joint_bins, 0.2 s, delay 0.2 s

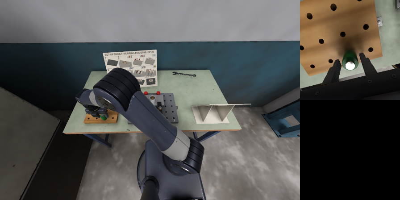R joints -61 52 70 0 59 62, 321 471 60, 0 0 -100, -1 -100 0, 49. Torso joints 530. Base. Head -1 55. Camera 12 154 694, 57 -1 -82, -2 -100 0

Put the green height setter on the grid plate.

128 128 128 128 128 128 12 128 128 128 128 128 128
